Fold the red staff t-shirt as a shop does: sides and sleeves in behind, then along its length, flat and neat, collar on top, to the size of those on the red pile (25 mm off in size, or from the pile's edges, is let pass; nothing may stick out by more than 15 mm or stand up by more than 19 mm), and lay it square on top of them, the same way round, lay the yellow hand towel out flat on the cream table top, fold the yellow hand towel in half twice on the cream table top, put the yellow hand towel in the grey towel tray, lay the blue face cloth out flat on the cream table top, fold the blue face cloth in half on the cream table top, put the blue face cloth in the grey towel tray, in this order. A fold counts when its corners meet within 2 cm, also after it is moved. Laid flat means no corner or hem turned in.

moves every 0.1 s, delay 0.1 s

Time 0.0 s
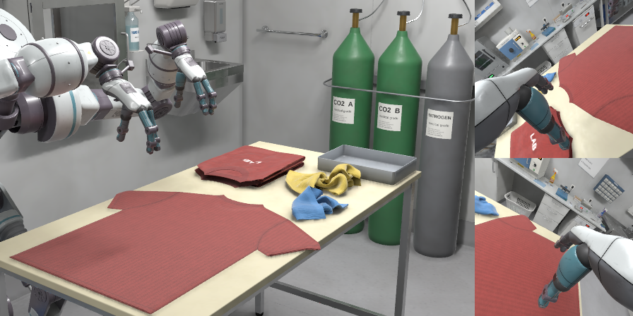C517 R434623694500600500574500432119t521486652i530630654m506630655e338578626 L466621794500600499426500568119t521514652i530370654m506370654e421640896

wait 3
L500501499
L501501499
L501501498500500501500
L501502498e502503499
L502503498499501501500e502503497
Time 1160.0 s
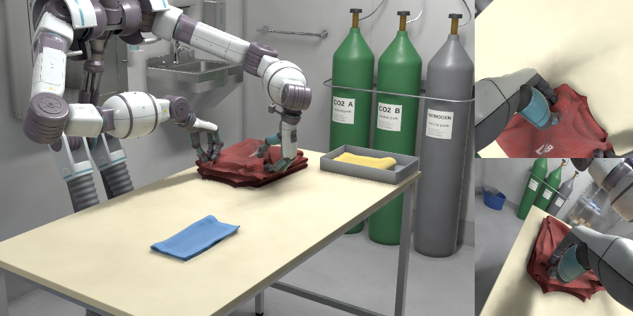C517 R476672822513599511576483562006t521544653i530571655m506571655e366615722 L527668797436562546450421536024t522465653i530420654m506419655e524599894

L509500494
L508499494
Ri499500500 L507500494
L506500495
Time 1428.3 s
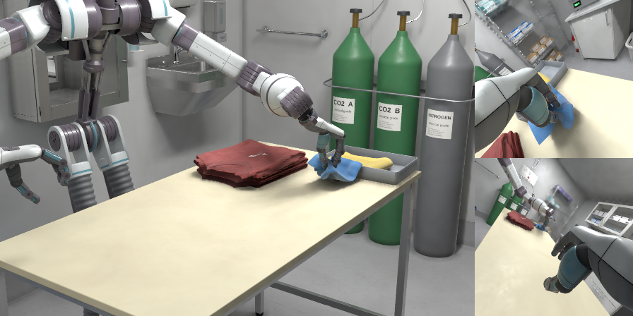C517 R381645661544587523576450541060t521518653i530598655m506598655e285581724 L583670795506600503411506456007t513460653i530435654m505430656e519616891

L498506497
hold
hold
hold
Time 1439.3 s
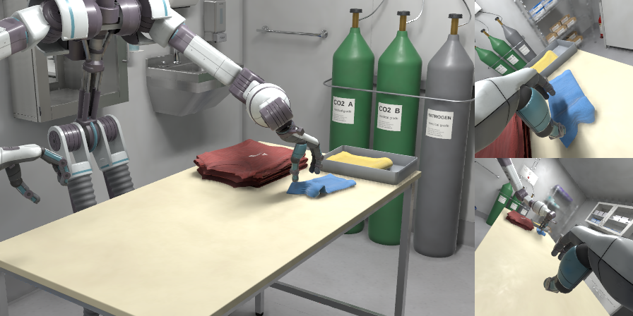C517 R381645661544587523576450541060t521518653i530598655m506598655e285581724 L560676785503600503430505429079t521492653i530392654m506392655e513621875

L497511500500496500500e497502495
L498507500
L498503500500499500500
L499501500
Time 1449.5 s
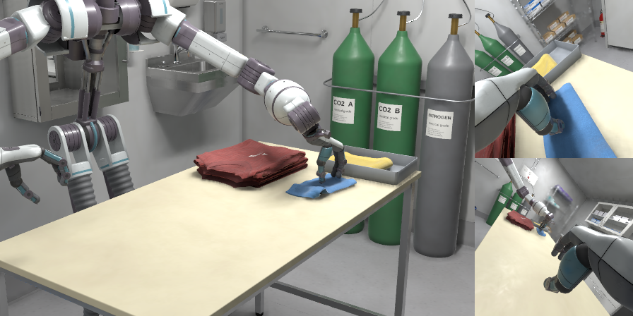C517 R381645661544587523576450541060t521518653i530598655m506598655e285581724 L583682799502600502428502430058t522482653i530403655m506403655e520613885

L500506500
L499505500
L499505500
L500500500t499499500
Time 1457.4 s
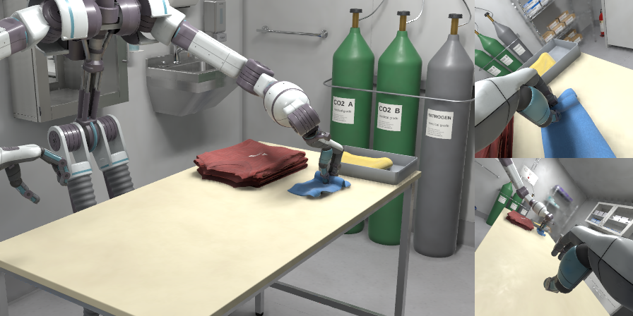C517 R381645661544587523576450541060t521518653i530598655m506598655e285581724 L582684799502600501428502430005t521461654i530436655m506435654e519614885

L500491500
L500488500
L500487500
L499486499500500501500
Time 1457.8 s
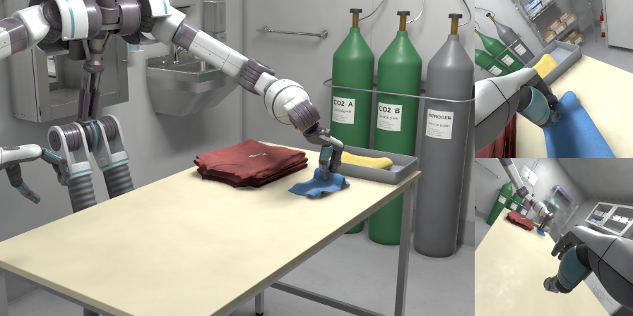C517 R381645661544587523576450541060t521518653i530598655m506598655e285581724 L582680799502600501429502430005t521461654i530436655m506435654e520613885

L498486499
L498485499
L498483498501501500500
L497481497
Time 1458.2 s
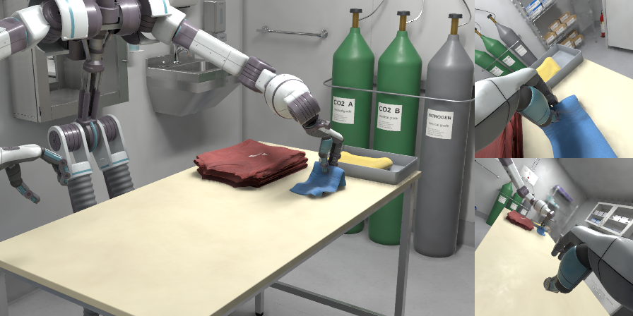C517 R381645661544587523576450541060t521518653i530598655m506598655e285581724 L582674798501600501429501430005t521461654i530436655m506435654e521611886

L495481497e505491501
L495482498500501500500e505491502
L496481497
L496480497500501500500
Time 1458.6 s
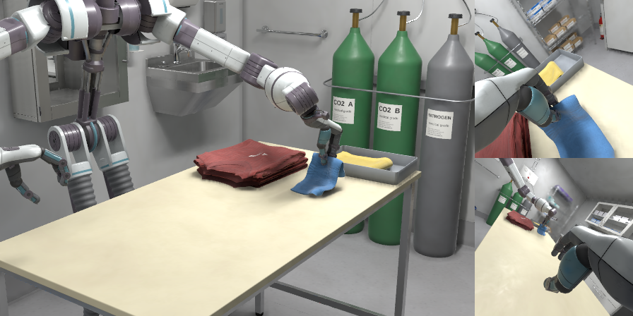C517 R381645661544587523576450541060t521518653i530598655m506598655e285581724 L580665797501600501428502431005t521461654i530436655m506435654e523608886

L495481497500502501500
L495481498500502501500
L495479498500503500500
L494478498500504500500
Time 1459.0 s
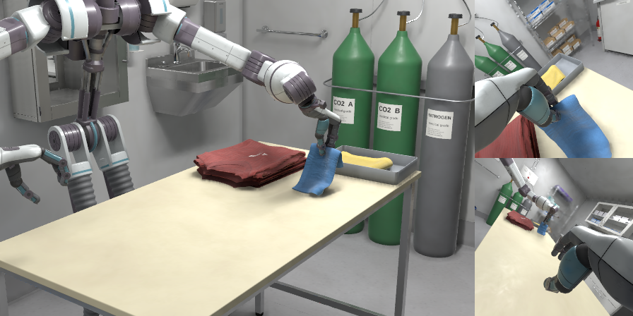C517 R381645661544587523576450541060t521518653i530598655m506598655e285581724 L578657796501600501426501433005t522461654i530436655m506435654e524605887

L494476498500505500500e506488504
L494475498501506500500
L493475498501506500500
L493478498500506501500
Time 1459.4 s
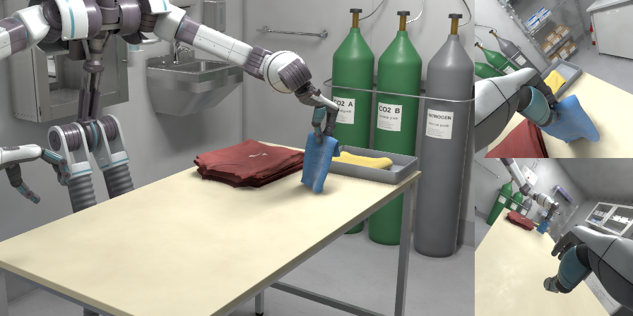C517 R381645661544587523576450541060t521518653i530598655m506598655e285581724 L575646795502600501421502439005t522461654i530436655m506435654e526601889

L494478499500506501500
L495481499500506501500
L496484499500505500500
L497489499500504500500
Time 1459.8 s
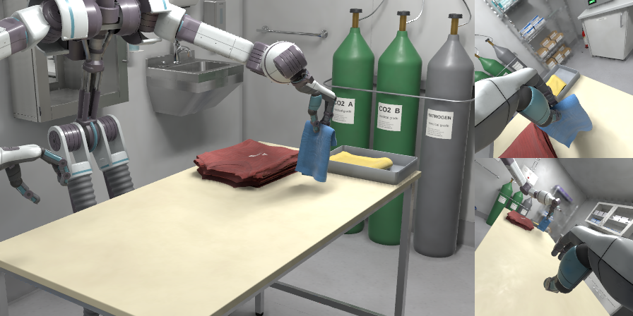C517 R381645661544587523576450541060t521518653i530598655m506598655e285581724 L573637794501600501416502446005t522461654i530436655m506435654e528598891

L498493499
L499497500
hold
hold
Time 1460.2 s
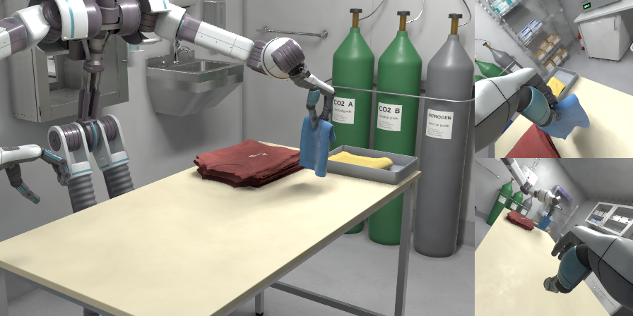C517 R381645661544587523576450541060t521518653i530598655m506598655e285581724 L571633794501600501414502449005t523461654i530435655m506436654e528596891

hold
hold
hold
hold
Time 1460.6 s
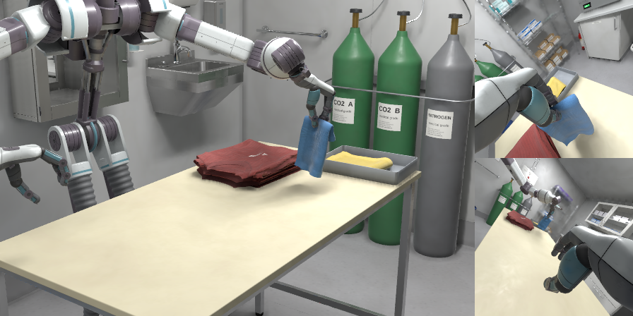C517 R381645661544587523576450541060t521518653i530598655m506598655e285581724 L572633794501600501414502449005t523461654i530435655m506436654e528596891

hold
hold
hold
hold
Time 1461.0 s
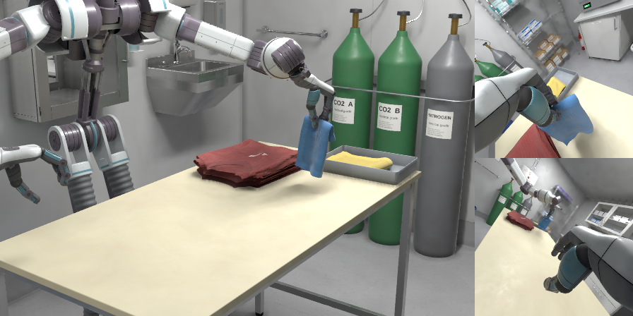C517 R381645661544587523576450541060t521518653i530598655m506598655e285581724 L572633794501600501414502449005t523461654i530435655m506436654e528596891

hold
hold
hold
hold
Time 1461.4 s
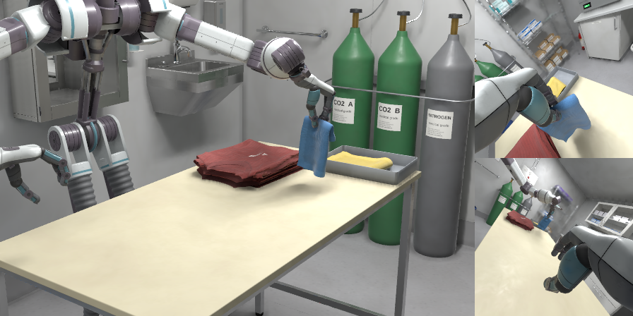C517 R381645661544587523576450541060t521518653i530598655m506598655e285581724 L572633794501600501414502449005t523461654i530435655m506436654e528596891

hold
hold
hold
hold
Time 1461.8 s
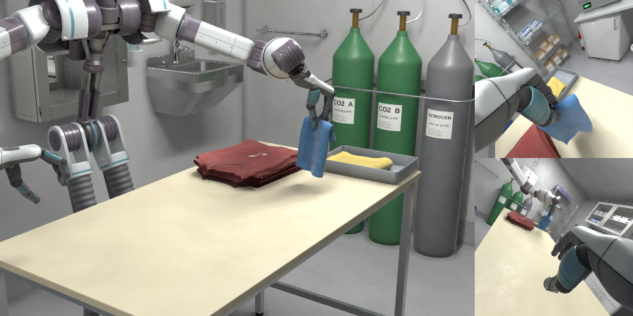C517 R381645661544587523576450541060t521518653i530598655m506598655e285581724 L572633794501600501414502449005t523461654i530435655m506436654e528596891

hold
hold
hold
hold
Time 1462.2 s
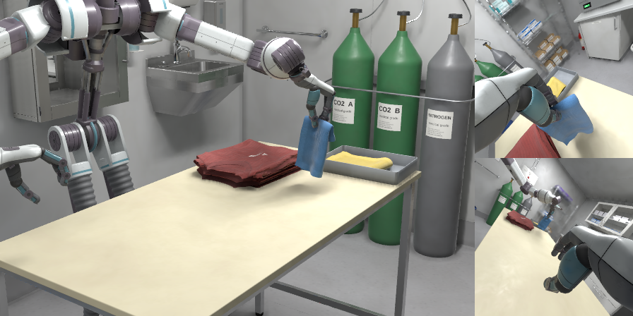C517 R381645661544587523576450541060t521518653i530598655m506598655e285581724 L572633794501600501414502449005t523461654i530435655m506436654e528596891

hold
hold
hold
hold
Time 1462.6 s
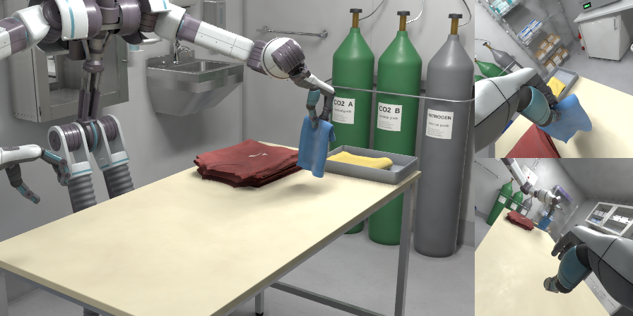C517 R381645661544587523576450541060t521518653i530598655m506598655e285581724 L572633794501600501414502449005t523461654i530435655m506436654e528596891

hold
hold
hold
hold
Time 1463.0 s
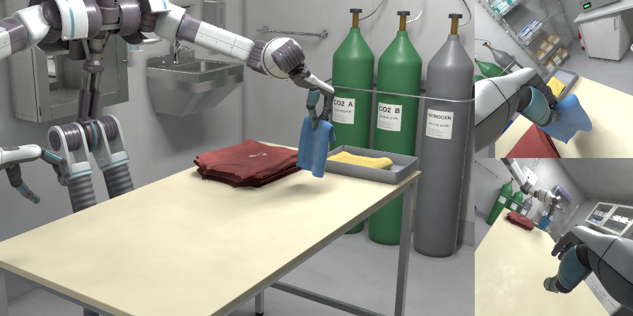C517 R381645661544587523576450541060t521518653i530598655m506598655e285581724 L572633794501600501414502449005t523461654i530435655m506436654e528596891

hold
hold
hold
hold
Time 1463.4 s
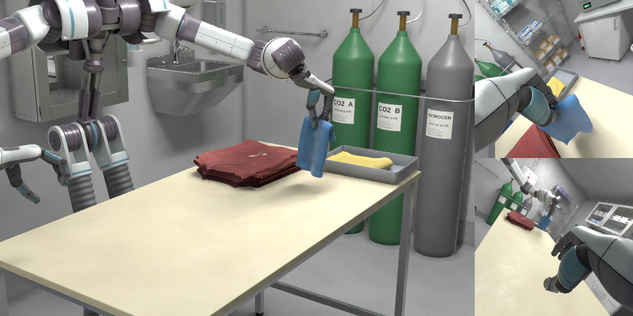C517 R381645661544587523576450541060t521518653i530598655m506598655e285581724 L572633794501600501414502449005t523461654i530435655m506436654e528596891

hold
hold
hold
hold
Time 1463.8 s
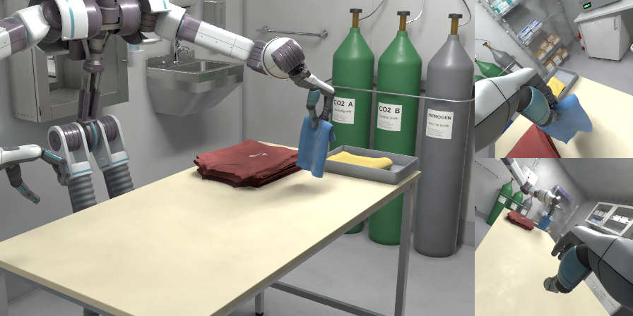C517 R381645661544587523576450541060t521518653i530598655m506598655e285581724 L572633794501600501414502449005t523461654i530435655m506436654e528596891

L499500500500503500500
L498500501500506500500
L497500502500509500500e503495513
L496499503499511500500
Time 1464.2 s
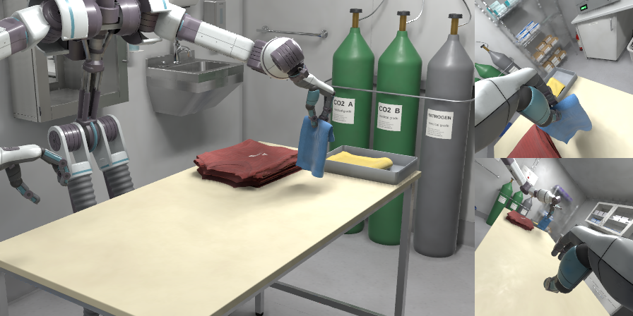C517 R381645661544587523576450541060t521518653i530598655m506598655e285581724 L571633794501600501412502453005t523461654i530435655m506436654e529596893

L495498504499514500500
L494500505500516500500
L495500504500517500500
L495499503499517501500
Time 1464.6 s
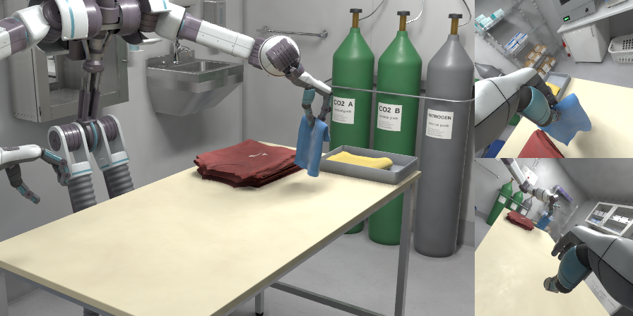C517 R381645661544587523576450541060t521518653i530598655m506598655e285581724 L569633796502600501404502471004t524461654i530435655m506436654e530595901

L495499504499517501500
L495500504499517500500
L496501504500516500500e501493522
L496501503500516500500
